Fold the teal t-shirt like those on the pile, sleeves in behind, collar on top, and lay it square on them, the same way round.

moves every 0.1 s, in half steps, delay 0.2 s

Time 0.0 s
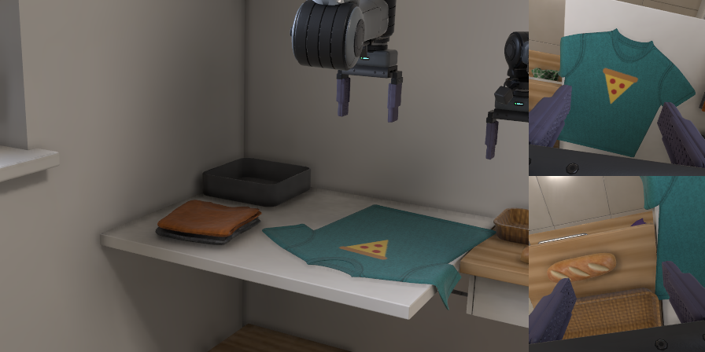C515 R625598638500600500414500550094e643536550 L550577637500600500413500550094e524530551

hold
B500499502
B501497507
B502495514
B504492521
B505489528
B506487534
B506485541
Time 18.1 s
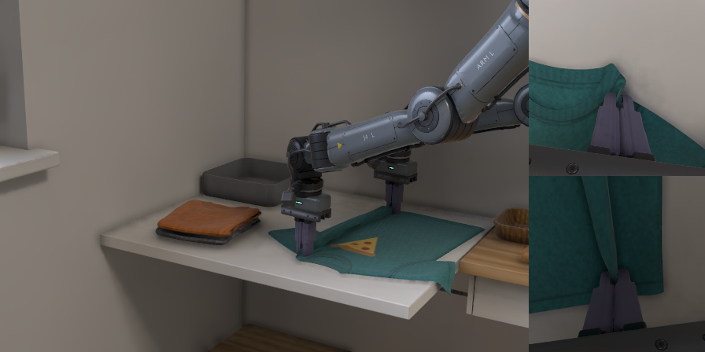C515 R580654728500600501420499560004e646575672 L523654652500600500420500560005e576566587

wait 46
R501502498 L501500498
R501496498 L501496498
R500488498 L501490496500500502500
R498480500500500502500 L499480496
R496472501 L498472499500500502500
R494466501502498501500 L494466500
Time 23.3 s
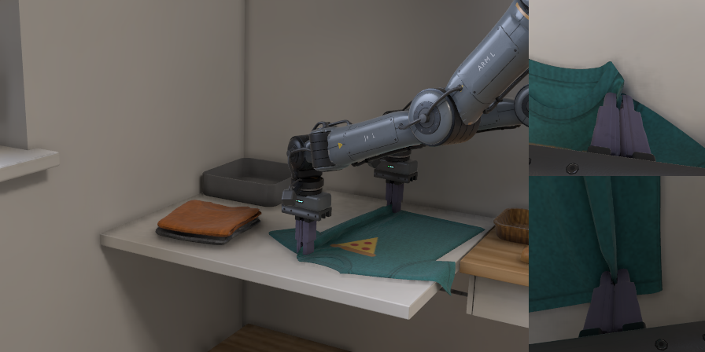C515 R580652728500600501420499560004e647575671 L523652651499600500420499560005e578568585

R492460502503498503500 L492460500503498503500
R490458502 L492456500503498503500
R489454505503498503500 L494454500503498503500
R485448506503498505500 L488450501503498505500
R483448506504498507500 L486450501503498505500
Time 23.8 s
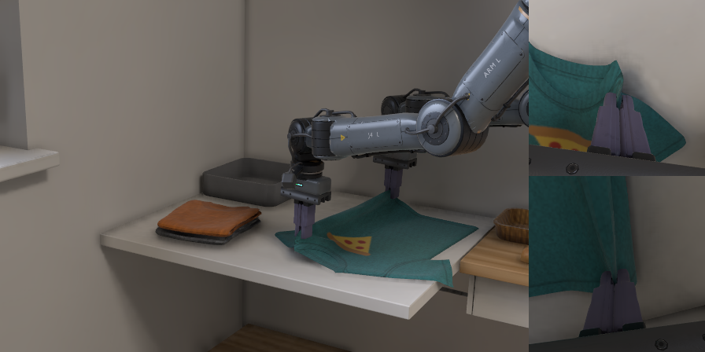C515 R578642728498600502420497559004e649576671 L521641651497600502420496560005e580571582

R481448505506498509500 L484448502504498507500
R477448508506498509500 L482446502506498509500
R473450509506498509500 L480448503506498509500
R469450510506498509500 L476450504506498509500
R468448510506498509500 L473450507506498509500
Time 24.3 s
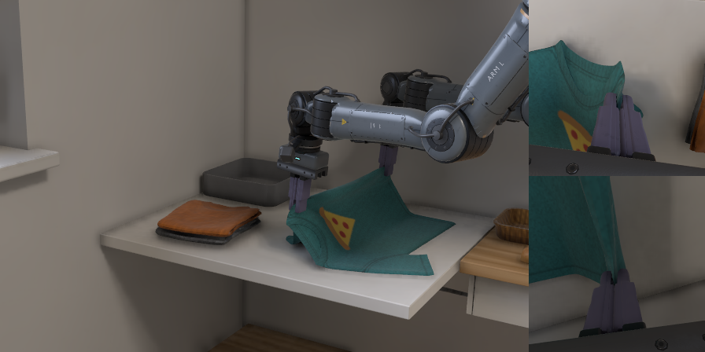C515 R573627730490599507419488557004e649576672 L517627651490599507419488558005e581572579

R468448510506498509500 L473450507506498509500
R468450510507498511500 L473450507506498509500
R466450511507498511500 L473450507506498509500
R466452511506498509500 L471450507507498511500
R466450513506498509500 L471450507505498511500
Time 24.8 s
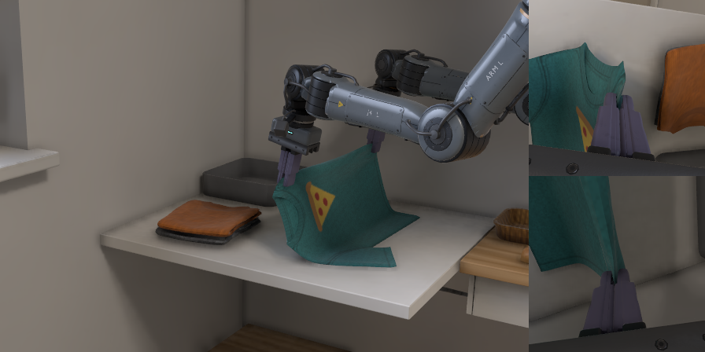C515 R564613733481597513419477555004e645573675 L510613653482598512420478555005e579571579

R466450511507498511500 L473450507504498509500
R466450511507498511500 L473450507506498509500
R468450510507498511500 L473452507506498509500
R468450510507498511500 L473452507507498511500
R468452512507498511500 L473450507507498511500
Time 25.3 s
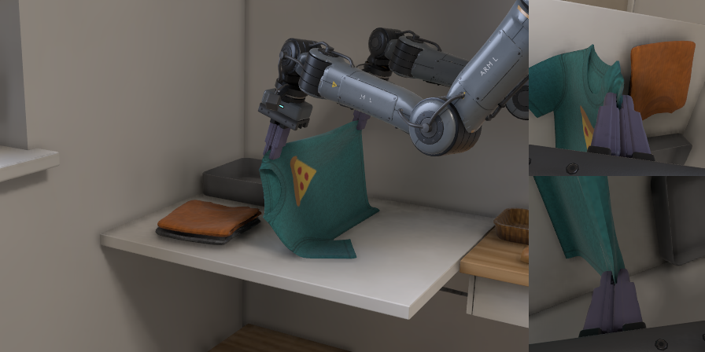C515 R554599736473595518421467552004e640570677 L502599655473595517421468552005e575569580

R466452513507498511500 L473450507506498509500
R466452511507498511500 L471452509506498509500
R466450511506498509500 L471450509507498511500
R466452511506498509500 L471452507505498511500
R466454511507498511500 L471454507505498511500
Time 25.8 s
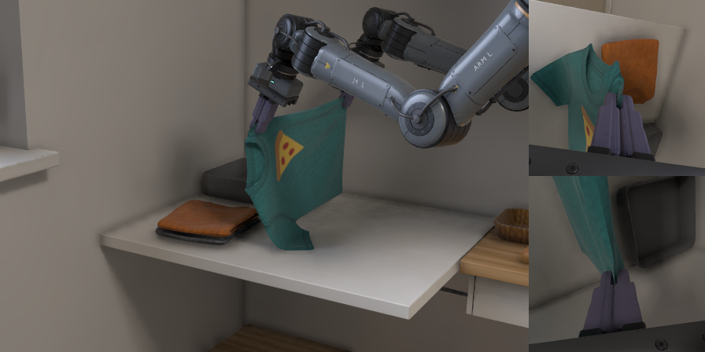C515 R545586739463590523424457548004e634565679 L495586657464591522423457548005e570565581

R466456511507498511500 L471456507506498509500
R469458510506498509500 L475458506506498509500
R472460511506498509500 L477460508506498509500
R476466510504498507500 L479466507504498507500
R477470508504498507500 L481470507503498505500
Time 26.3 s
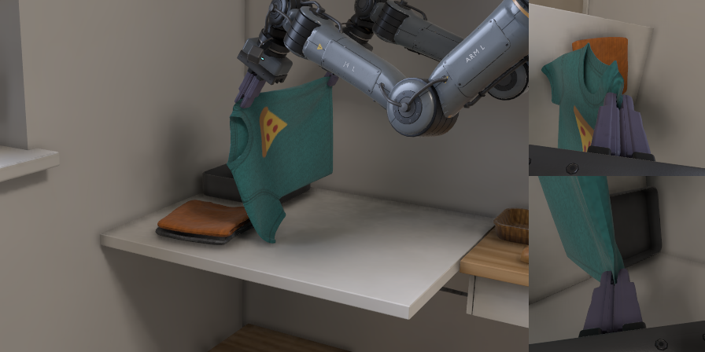C515 R536573742456585527427448544004e628560680 L487573659455585526427448544005e565561582

R479474507503498505500 L483476504503500505500
R484480504503500505500 L486482503503500505500
R490488502 L492488502
R495494503 L496492501
hold
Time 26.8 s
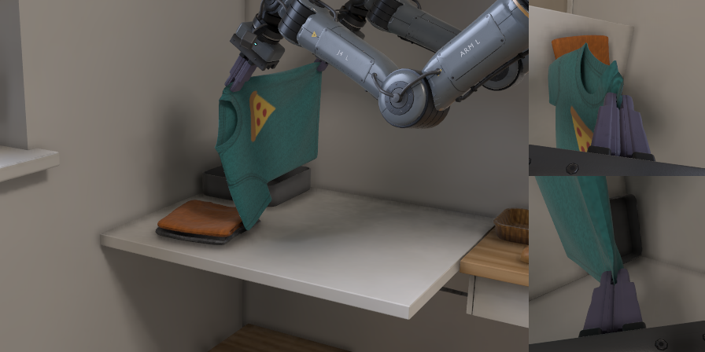C515 R531566743451582529429443541004e625556680 L482566661451582529429443542004e563558582

hold
L500500500
hold
R500498500
hold
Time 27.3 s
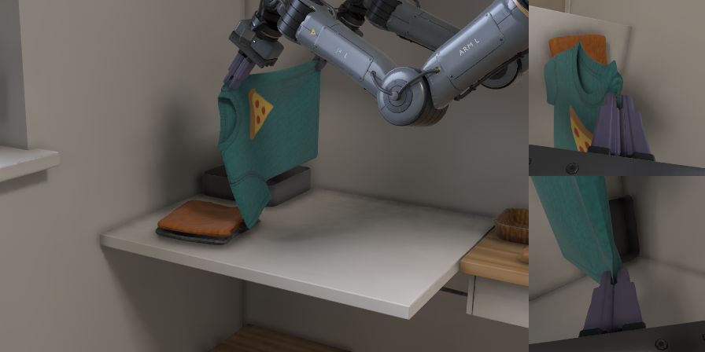C515 R530566744451582529429443541004e625556680 L482566661451582529429443542004e563558583

hold
R500500500
hold
hold
hold
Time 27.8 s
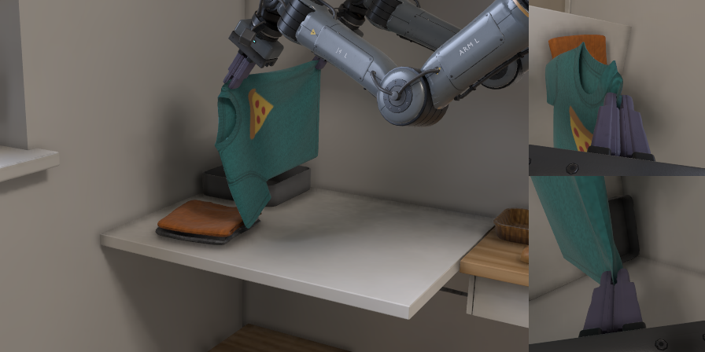C515 R530566744451582529429443541004e625556680 L482566661451582529429443542004e563558583

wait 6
Re507504504
Re513508509
hold
Re511506510
hold
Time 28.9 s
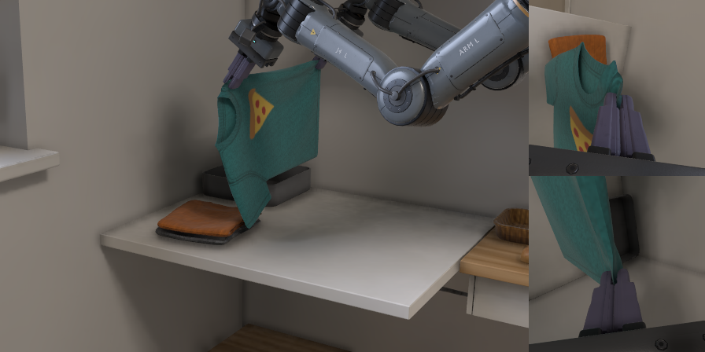C515 R531566744451582529429443541004e626557682 L482566661451582529429443542004e563558583

Re510502514
hold
R500504502 L500504500
R500510498500498502500e505504503 L501508498500498502500
R500518498 L503516495
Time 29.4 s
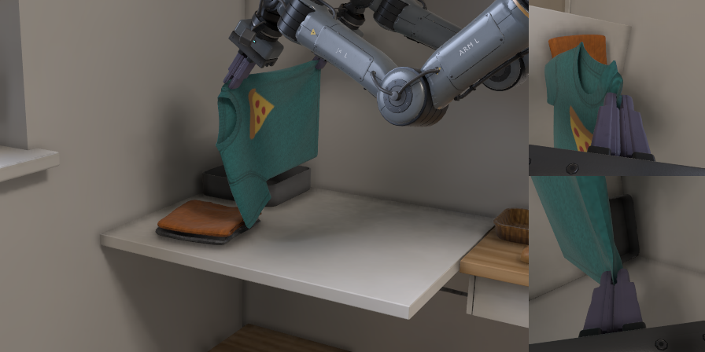C515 R530566744451582529429443541004e628557684 L482566661451582529429443542004e563558583

R502524500500498502500 L507526494
R501530496500496502500 L508532492500498502500
R500536494502496501500 L512534489500496502500
R502538493503496503500 L517538485502496501500e518528475
R504538491503496505500 L518538483503494503500e519530468
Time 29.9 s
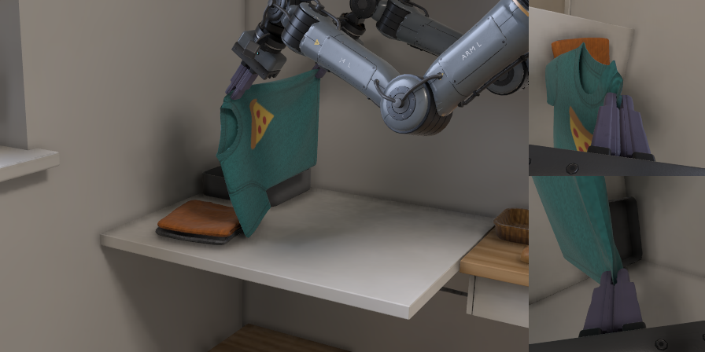C515 R530573742449581528429442539004e631560683 L484573659449581528429442540004e564562578

R507538486501494506500 L524538480501494506500
R506534484501492506500 L526536473501494506500
R510534481503492505500 L531536469503494503500
R513534478503494503500 L535534468503494503500
R515532478503494505500 L537534468501492506500
